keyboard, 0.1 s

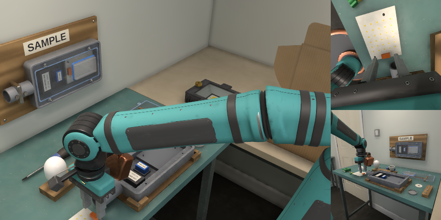R -142 702 608, 0 100 0, -78 0 63, 40. Camera 751, 3 55 83, 100 -5 0

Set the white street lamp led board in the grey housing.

> f5
